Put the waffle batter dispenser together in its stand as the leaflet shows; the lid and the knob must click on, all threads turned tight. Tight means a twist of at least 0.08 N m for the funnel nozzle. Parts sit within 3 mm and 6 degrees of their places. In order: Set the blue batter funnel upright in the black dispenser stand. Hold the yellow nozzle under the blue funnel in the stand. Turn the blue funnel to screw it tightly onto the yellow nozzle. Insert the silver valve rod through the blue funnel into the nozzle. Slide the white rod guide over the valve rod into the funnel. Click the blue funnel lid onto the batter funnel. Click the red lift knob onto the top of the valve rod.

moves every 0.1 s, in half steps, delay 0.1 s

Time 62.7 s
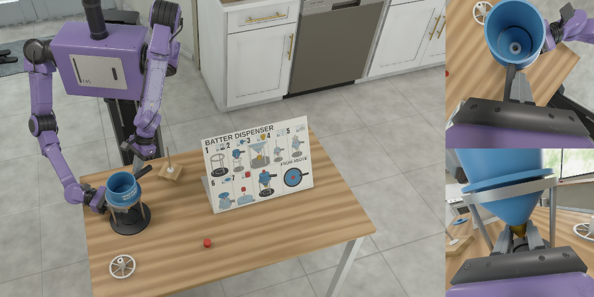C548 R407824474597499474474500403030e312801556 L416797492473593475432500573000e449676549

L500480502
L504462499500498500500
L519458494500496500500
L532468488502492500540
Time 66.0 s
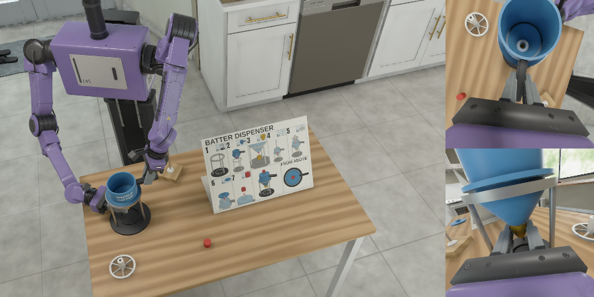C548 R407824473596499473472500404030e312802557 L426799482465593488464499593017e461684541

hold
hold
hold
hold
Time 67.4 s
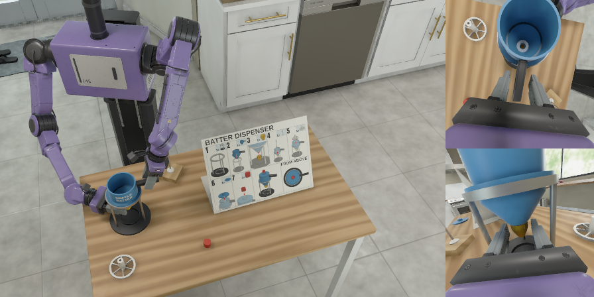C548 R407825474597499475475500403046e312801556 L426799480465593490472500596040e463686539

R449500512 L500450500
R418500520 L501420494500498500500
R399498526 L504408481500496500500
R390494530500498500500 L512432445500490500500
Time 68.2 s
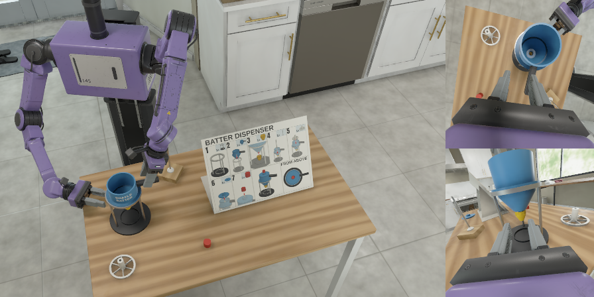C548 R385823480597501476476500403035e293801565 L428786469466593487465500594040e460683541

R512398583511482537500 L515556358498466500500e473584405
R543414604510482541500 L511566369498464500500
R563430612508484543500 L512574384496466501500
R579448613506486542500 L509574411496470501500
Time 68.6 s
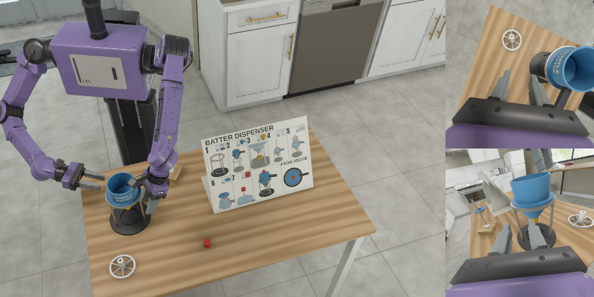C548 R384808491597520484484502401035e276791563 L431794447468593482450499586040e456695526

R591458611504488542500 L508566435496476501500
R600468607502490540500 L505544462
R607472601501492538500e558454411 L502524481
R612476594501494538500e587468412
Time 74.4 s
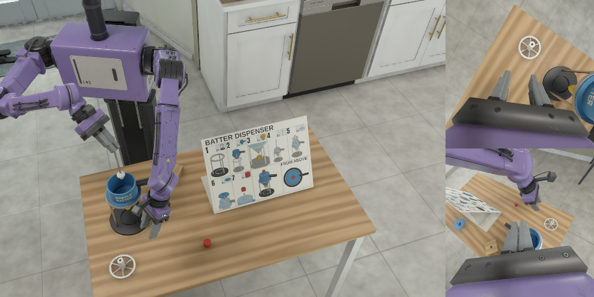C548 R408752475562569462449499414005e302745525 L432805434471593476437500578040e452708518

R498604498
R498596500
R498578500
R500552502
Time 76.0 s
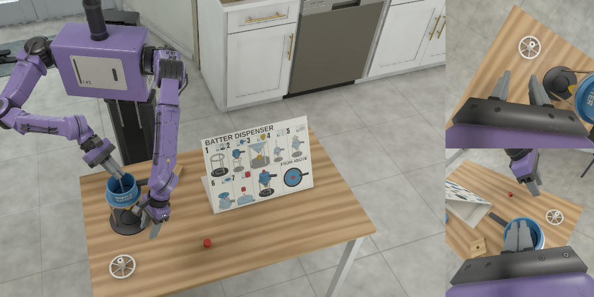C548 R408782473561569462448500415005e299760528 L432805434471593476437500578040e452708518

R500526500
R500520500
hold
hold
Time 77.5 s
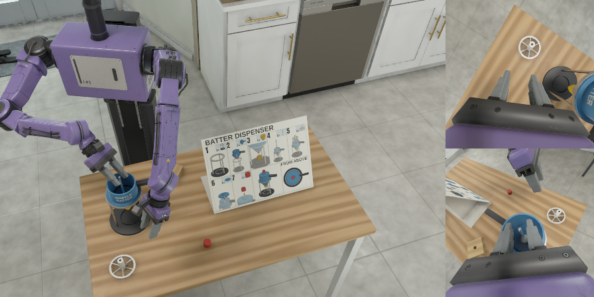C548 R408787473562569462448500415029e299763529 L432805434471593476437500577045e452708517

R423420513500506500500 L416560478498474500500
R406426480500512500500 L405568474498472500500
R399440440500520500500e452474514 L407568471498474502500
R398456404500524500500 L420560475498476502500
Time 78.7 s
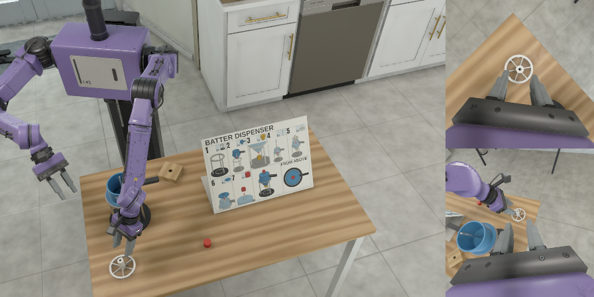C548 R372775448551569448428500430029e285756533 L409823427476592468420500560045e432722511

hold
hold
hold
L494528491
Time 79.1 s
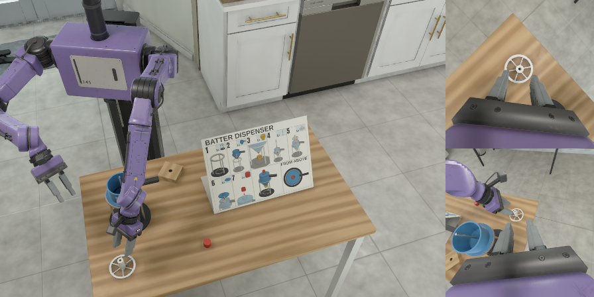C548 R371776447550568447428499431029e285756533 L409823427476592468420500560045e432722511

L486554482
L481574475
L481576473
L483566475
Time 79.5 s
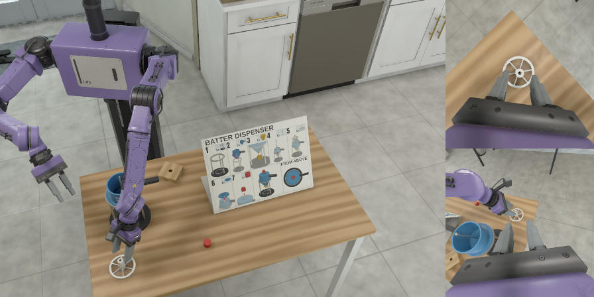C548 R371776447550568447428499431029e285756533 L407830425476592469420500560045e431729510

L486554482498500500500
L489534488
hold
hold
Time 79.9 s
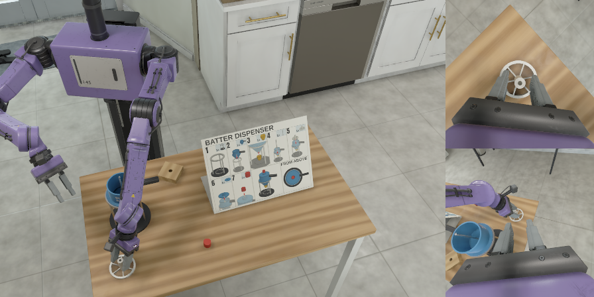C548 R371776447550568447428499431029e285756533 L405838422476592468420500560045e429741509

L500502500498500500460
L500500500500500500460
L500500500500500500463
hold
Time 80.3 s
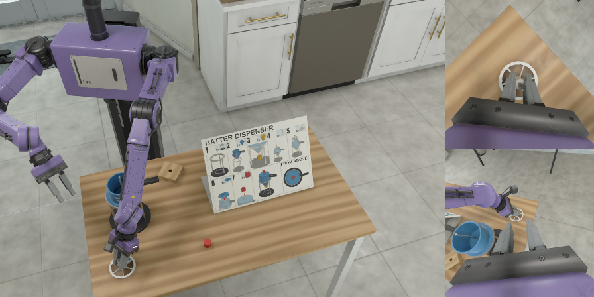C548 R371776447550568447428499431029e285756533 L405839422476592468420500560019e429742509

L500496500
L500472500
L502446500
L502428500
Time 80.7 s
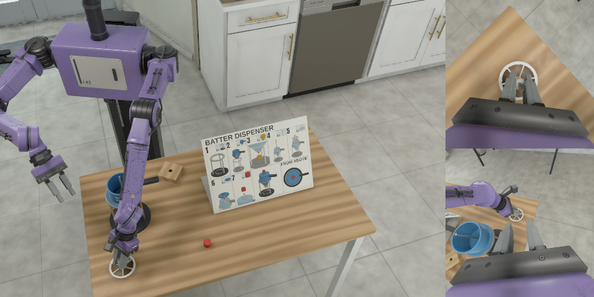C548 R371776447550568447428499431029e285756533 L405837422476592468420500560018e429742509

L500426502
L500448502
L500470502
L500490500
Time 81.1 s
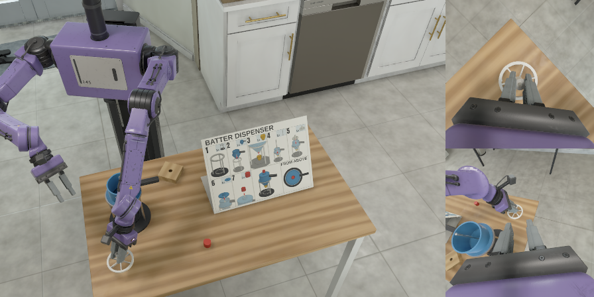C548 R371776447550568447428499431029e285756533 L405827422476591468420500560018e429732509

hold
hold
hold
L505478507500502500500
L511456516500506500500
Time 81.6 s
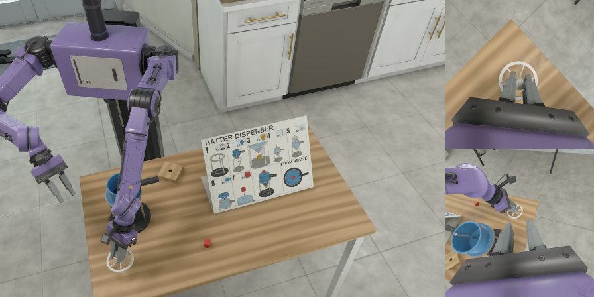C548 R371776447550568447428499431029e285756533 L405826422476592468420500560018e429731510

L519426527500512500500
L524406538500516500500
L528388548500520500500
L527380554500522500500
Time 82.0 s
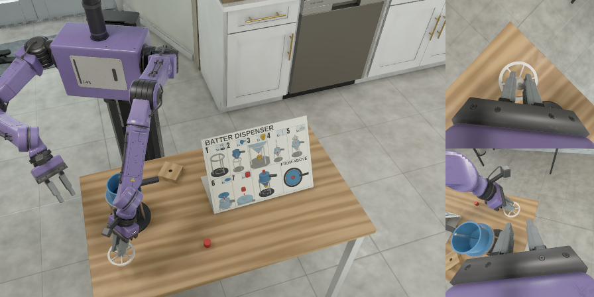C548 R371776447550568447428499431029e285756533 L407818425474591469423500564018e432721511

L526376560502524500500
L523376565502526500500
L522378571502526500500
L519382578502526500500e551408574
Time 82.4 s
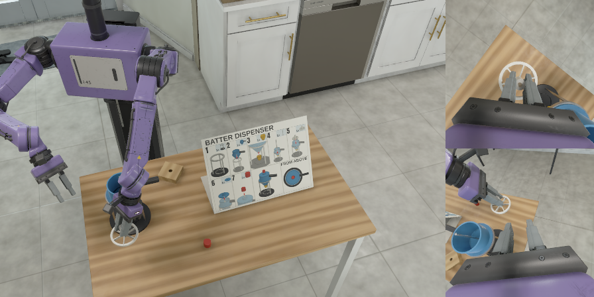C548 R371776447550568447428499431029e285756533 L411799433471591471431501572018e438704519

L517386586502528500500e552412579
L516394595502528500500e551420584
L515406597502528500500e544428587
L513420595502524500500
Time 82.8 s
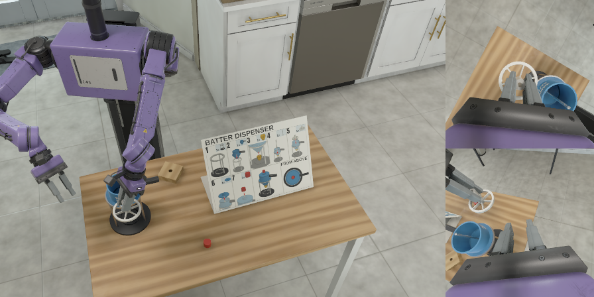C548 R371776447550568447428499431029e285756533 L414781445467591476442501581018e446689531

L510438584502522500500
L509456568502516500500
L506474544
hold
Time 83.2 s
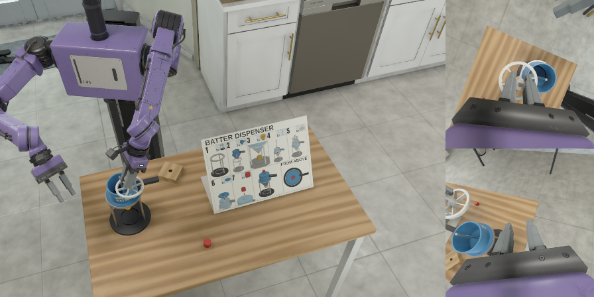C548 R371776447550568447428499431029e285756533 L416770459465591480452501588018e451681543

hold
L500498502500502500500
hold
hold
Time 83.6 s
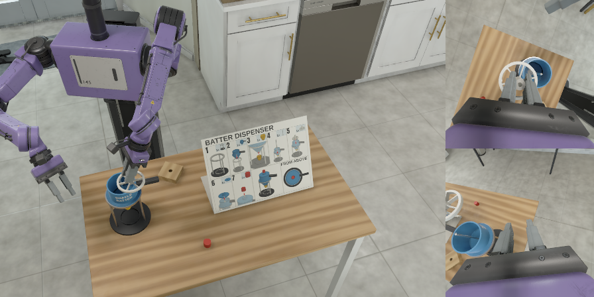C548 R371776447550568447428499431029e285756533 L417769462464592481453500588018e452680545

L481504518
L460510536
L439516555
L430518560
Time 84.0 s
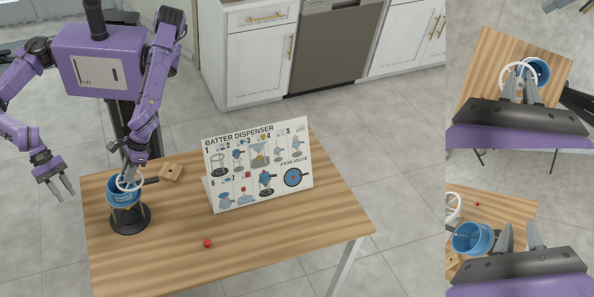C548 R371776447550568447428499431029e285756533 L415769463464591481454500589018e451679546

L439522555
L455524539
L474530523
L488534511
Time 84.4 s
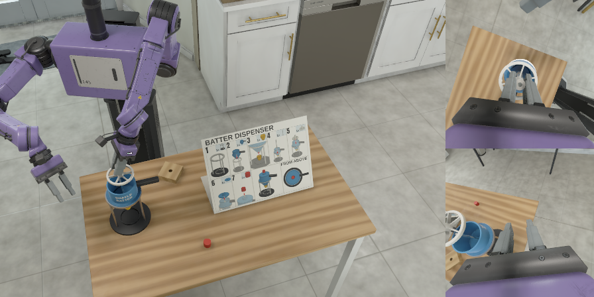C548 R371776447550568447428499431029e285756533 L405772472465592481454501589018e447676550

L497540505
L498546502
L500560502
L500576500
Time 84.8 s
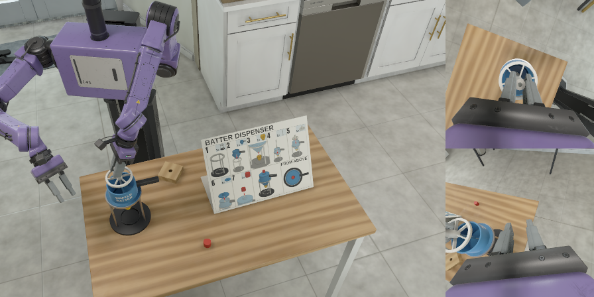C548 R371776447550568447428499431029e285756533 L404778473464591481454500589018e446678547

L500588500
L500592500
L500584500
L500572502
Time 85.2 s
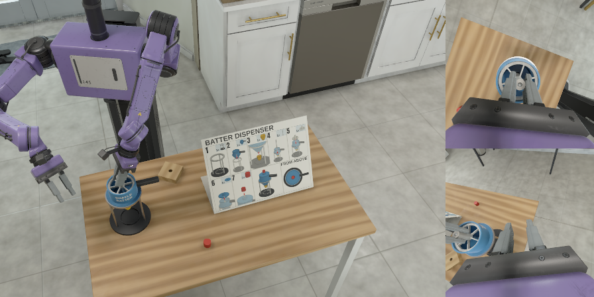C548 R371776447550568447428499431029e285756533 L404791473464592481454500589018e446682540

L500556502
L500542502
L500526500
hold
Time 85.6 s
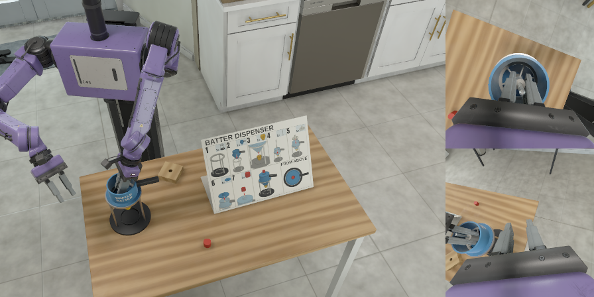C548 R371776447550568447428499431029e285756533 L404801473464591481454501589018e447687534

L500504500
hold
hold
L500500502500500500510
hold
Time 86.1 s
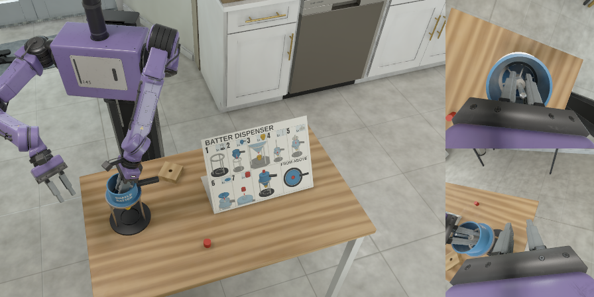C548 R371776447550568447428499431029e285756533 L404802473464591481454501589018e447688532

hold
hold
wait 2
L509476504
L520448510
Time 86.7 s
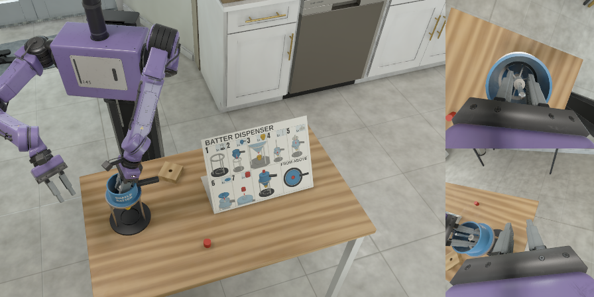C548 R371776447550568447428499431029e285756533 L404802474464591481454501589028e447688533

L534412518e527454566
L544392526500502500526e535448585
L551396541502512500500e546454589
L554420559504524499500e553466581
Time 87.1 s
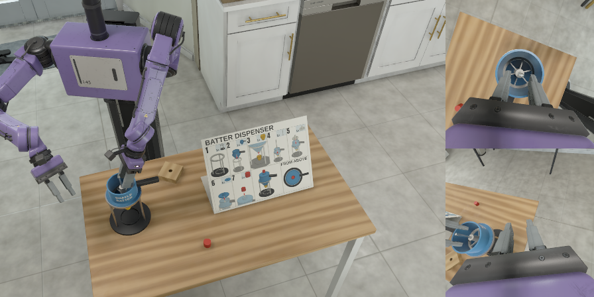C548 R371776447550568447428499431029e285756533 L409790476464591481454501589052e450682541

L551460572506538499500e559484560
L546496579508548498500
L540522582510554498500
L538534582510556498500
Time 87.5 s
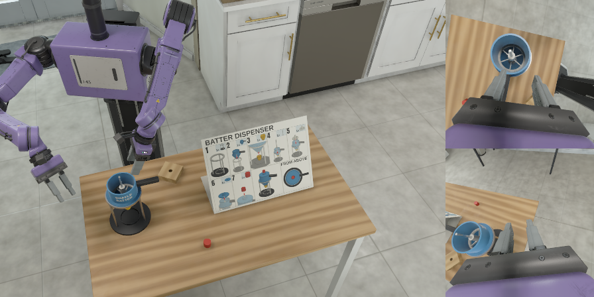C548 R371776447550568447428499431029e285756533 L416783487462592490472499596054e459678552

L537540583510556498500
L537542583510554498500
L536542581510554500500
L536542581512554500500
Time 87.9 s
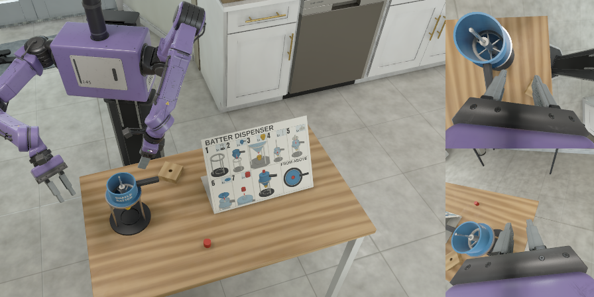C548 R371776447550568447428499431029e285756533 L422789499462592506501494600054e467681552

L536544579512554500500
L537546576512554500500e528522486
L537546574510554500500e525524483
L539546572510554500500e521524482
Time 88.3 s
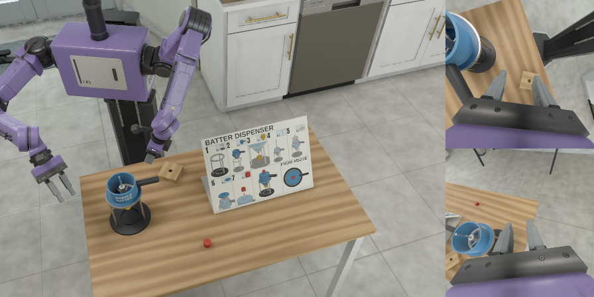C548 R371776447550568447428499431029e285756533 L428796511466591522529489595054e471684551

L539546572510554500500e516522477
L538546570510554500500e511522475
L540546568512554500500e509522472
R500500500 L539546566512554500500e504524469
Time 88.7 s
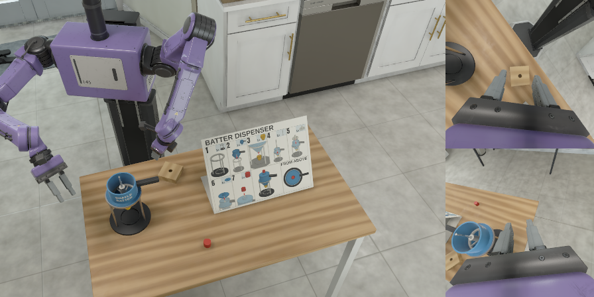C548 R371776447550568447428499431029e285756533 L434803522474590535556484582054e475687548

L541546563512554500500
L542546561510554500500
L544546559511554502500
L546546558513554502500
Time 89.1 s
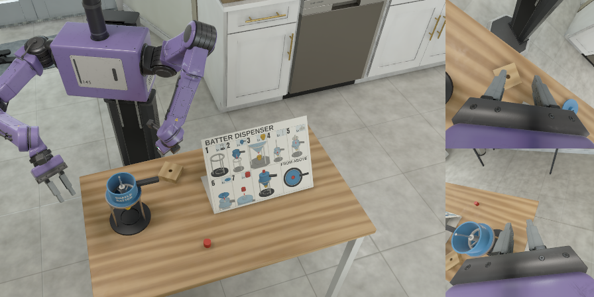C548 R371776447550568447428499431029e285756533 L441810532486587547577480561054e475691543

L548544556513554502500e497530464
L549542554513554502500
L550542549511554502500
L552540549511554502500
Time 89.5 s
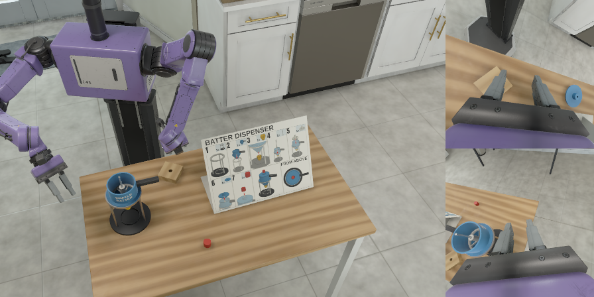C548 R371776447550568447428499431029e285756533 L448817540500584555591478535054e475696537

L554538547511554502500
L556536544513554502500e492530467
L557534540513554504500e494532469
L560534537511554504500
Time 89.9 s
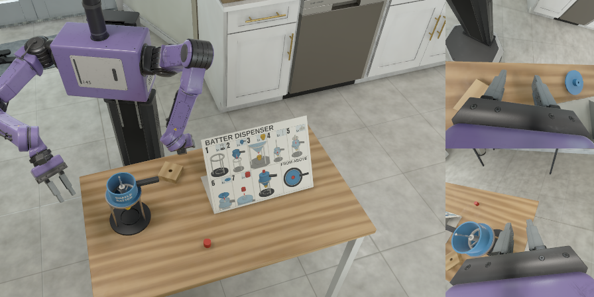C548 R371776447550568447428499431029e285756533 L457824548515580558597478506054e473700532

L564530534511552504500
L565528532511552504500
L569524529511554504500
L572522527511554504500e495522483
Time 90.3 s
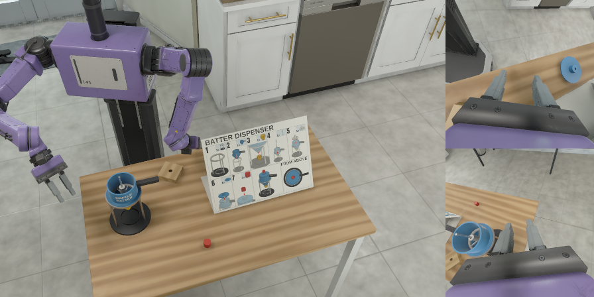C548 R371776447550568447428499431029e285756533 L466828553529577557595481477054e472704528

L576518524511554506500e500520488
L580514521511554506500e502516491
L583510518511554506500e505512495
L584506514509554506500
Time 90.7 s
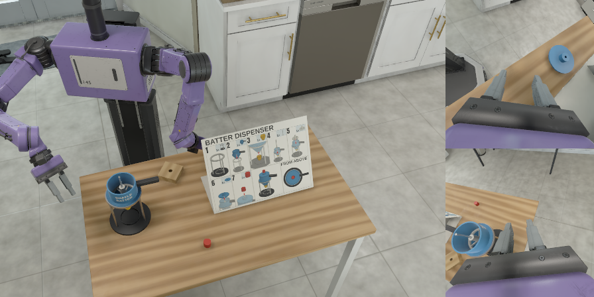C548 R371776447550568447428499431029e285756533 L478831556542575551585486449054e471708525

L590502511509554506500
L593498508509554506500
L599492505509554506500e518490517
L602486502509552506500
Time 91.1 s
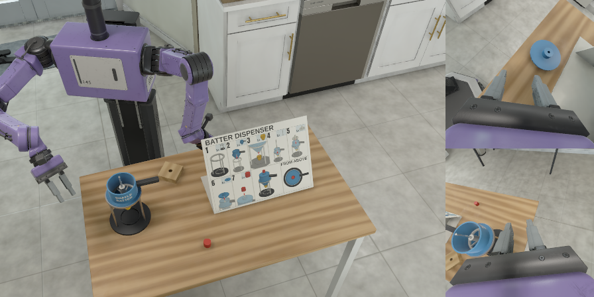C548 R371776447550568447428499431029e285756533 L492832558553574541567492426054e472708525

L602482498507550507500
L595480498507546507500
L581480496505538505500
L562482496505528503500
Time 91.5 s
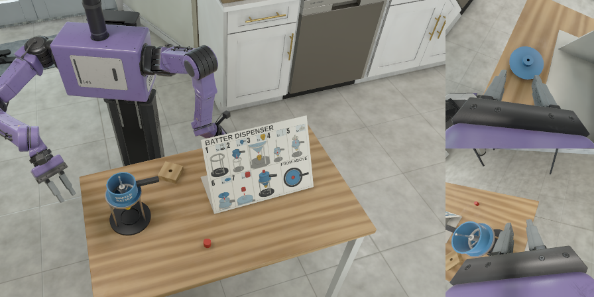C548 R371776447550568447428499431029e285756533 L508830558559575529546499411054e476706529

L540488496502518502500
hold
hold
hold
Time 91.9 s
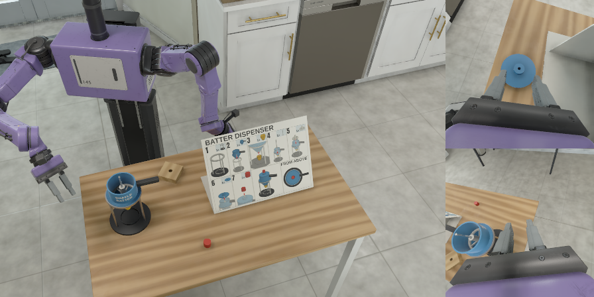C548 R371776447550568447428499431029e285756533 L514828557561576524536501407054e477703532

hold
L516520509
L534542516e549542511
L547558523e564558514
L549560523498500500500
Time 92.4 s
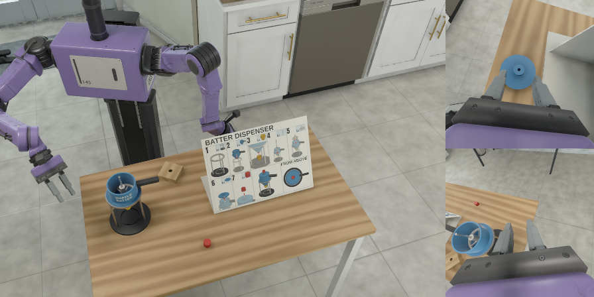C548 R371776447550568447428499431029e285756533 L516830558561575524536500407054e479706532

L542552518
L534542516
L520526508
hold
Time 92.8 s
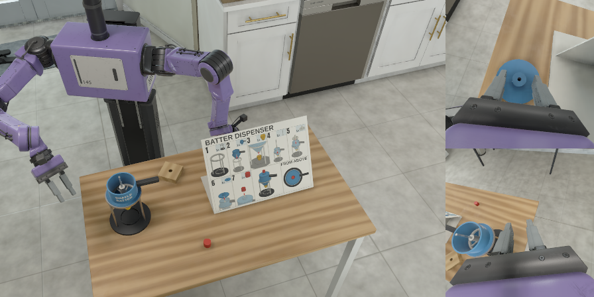C548 R371776447550568447428499431029e285756533 L523839561561576524537500407054e488714534

L504504501
L502502502500500500460
L500500502500500500460
L500500500500500500460
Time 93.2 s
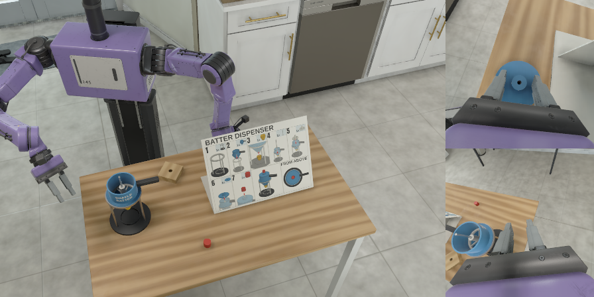C548 R371776447550568447428499431029e285756533 L525840562561576524536500407054e489716535

L500500500500500500471
L500496500
L500474500
L500448500
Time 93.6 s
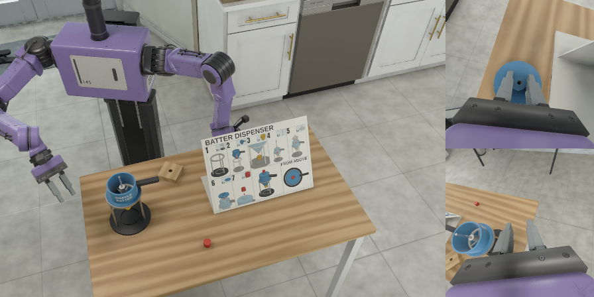C548 R371776447550568447428499431029e285756533 L525840562561576524537500407029e489716535

L500430500
L498426500
L498446502
hold
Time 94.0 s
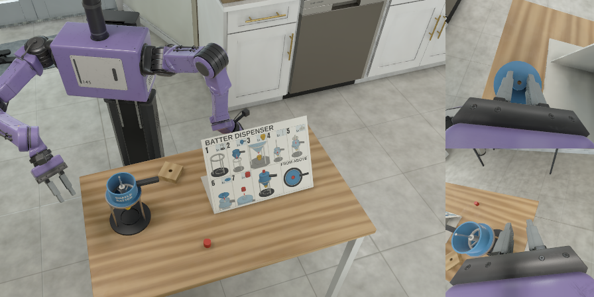C548 R371776447550568447428499431029e285756533 L525830562561576523536500407029e484708535

hold
hold
hold
hold
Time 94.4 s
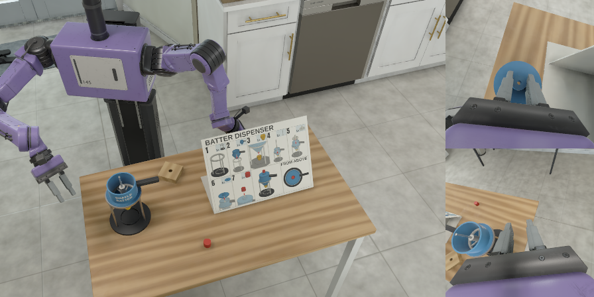C548 R371776447550568447428499431029e285756533 L525828562561576524536500407029e481704535

L489492494505500493500
L475486487509502486500
L453476477518504476500
L435468468525506471500e412522427
L417458461530510466500e389524422
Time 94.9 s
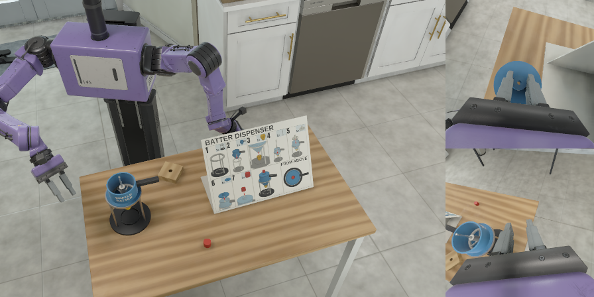C548 R371776447550568447428499431029e285756533 L522826561565571526536501407029e477705530

L404452456534512465500e376522428
L393446452539516468500e368516442
L384444447539518472500e370508460
L377442445540520476500e377496477
